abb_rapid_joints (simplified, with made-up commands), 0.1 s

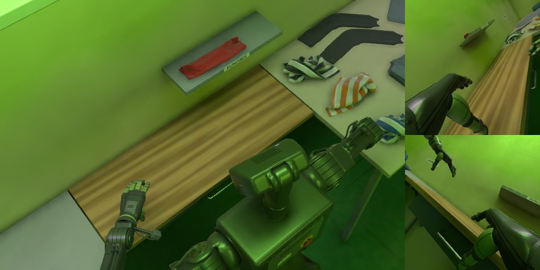R joints 22 68 -97 121 -93 -55 131, 305 -156 806, 64 39 -66, 57 35 75, 96, tips 15 -12 123, 23 102 126, 6 106 126, -10 40 67, -21 39 60. L joints 47 86 -68 129 82 -11 -8, 408 209 952, 33 -34 -88, -62 63 -47, 96, tips 15 12 123, 21 -106 124, 4 -106 125, -13 -107 122, -28 -104 103. Torso joints 416. Base. Camera -325 439 2433, 46 -31 -83, -62 -79 -5
T_ROB_R: MoveAbsJ [21.5,67.6,-96.8,121.3,-93.3,-55.3,131.0], v10, fine, tool0;
T_ROB_R: g_MoveTo 96.0;
T_ROB_R: Set_thumb [14.8,-12.4,122.9];
T_ROB_R: Set_index [23.5,101.5,125.7];
T_ROB_R: Set_middle [6.4,105.7,125.6];
T_ROB_R: Set_ring [-10.0,40.4,66.7];
T_ROB_R: Set_little [-21.1,38.9,59.6];
T_ROB_L: MoveAbsJ [46.9,86.1,-67.5,129.0,82.0,-10.9,-7.7], v10, fine, tool0;
T_ROB_L: g_MoveTo 96.0;
T_ROB_L: Set_thumb [15.0,12.3,122.9];
T_ROB_L: Set_index [21.2,-105.8,124.2];
T_ROB_L: Set_middle [3.8,-106.2,125.4];
T_ROB_L: Set_ring [-12.5,-106.9,122.0];
T_ROB_L: Set_little [-28.3,-103.9,102.5];
Set_torso [415.7];
Set_base [0.0,0.0,0.0];

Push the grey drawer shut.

T_ROB_R: MoveAbsJ [24.3,71.1,-94.9,128.5,-82.6,-48.2,123.3], v300, fine, tool0;
T_ROB_R: Set_thumb [14.7,-12.4,122.6];
T_ROB_R: Set_index [23.8,105.1,124.7];
T_ROB_R: Set_middle [6.3,105.9,125.6];
T_ROB_R: Set_ring [-10.1,40.5,66.4];
T_ROB_R: Set_little [-21.2,38.9,58.9];
T_ROB_L: Set_thumb [15.0,11.7,122.8];
T_ROB_L: Set_index [20.9,-105.5,124.2];
T_ROB_L: Set_middle [3.7,-106.4,125.3];
T_ROB_L: Set_ring [-12.5,-107.0,122.0];
T_ROB_L: Set_little [-28.0,-104.1,102.4];
